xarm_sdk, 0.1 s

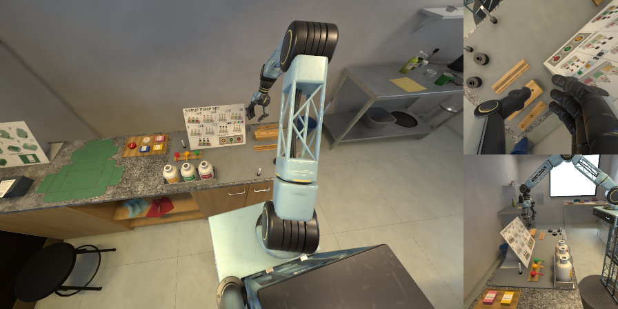R 754 -184 236, -12 18 -98, 79 62 2, 36, tips 0 -31 176, 30 29 178, 0 29 178, -30 29 178. Base. Camera 10 184 940, 56 -15 -81, -26 -97 0
arm.set_servo_cartesian([754.5, -183.7, 235.6, 178.8, -12.6, 128.5])
arm.set_gripper_position(203)
arm.move_thumb(0.0, -30.9, 175.9)
arm.move_index(30.3, 28.6, 178.2)
arm.move_middle(0.0, 28.7, 178.3)
arm.move_ring(-30.3, 28.8, 178.0)
base.move(0.0, 0.0, 0.0)

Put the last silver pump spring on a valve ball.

arm.set_servo_cartesian([791.8, -217.7, 213.5, 178.2, -13.5, 139.1])
arm.set_gripper_position(204)
arm.move_thumb(0.0, -31.3, 175.9)
arm.move_index(30.3, 28.6, 178.6)
arm.move_middle(0.0, 29.0, 178.8)
arm.move_ring(-30.3, 28.4, 178.3)
base.move(0.2, 0.1, 0.0)
